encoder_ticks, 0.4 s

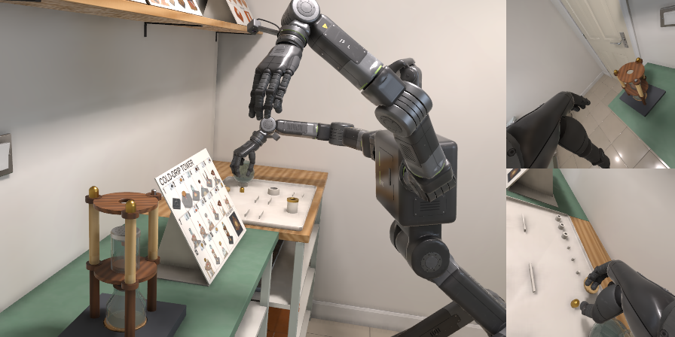R joints 86 78 -75 76 108 -59 -35, 531 -506 84, 3 2 -100, 89 46 4, 30, tips 15 25 124, 24 69 125, 6 69 125, -10 40 66, -21 39 60. L joints 150 40 -110 51 74 -108 55, 519 479 468, 0 0 -100, -47 -88 0, 96, tips 15 12 123, 21 -106 124, 4 -106 125, -13 -107 122, -28 -104 102. Torso joints 205. Base. Camera 596 1558 597, -5 -97 -23, -100 4 6
3025,2931,1190,2910,3280,1377,1646,30,15,25,124,24,69,125,6,69,125,-10,40,66,-21,39,60,3750,2508,795,2630,2893,814,2671,96,15,12,123,21,-106,124,4,-106,125,-13,-107,122,-28,-104,102,205,0,0,2048

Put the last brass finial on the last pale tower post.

3024,2934,1124,2891,3325,1431,1594,30,15,25,124,23,70,126,6,69,125,-10,40,66,-22,39,60,3752,2507,795,2628,2892,813,2669,96,15,12,123,21,-106,124,4,-106,125,-13,-107,122,-28,-104,102,204,0,0,2048
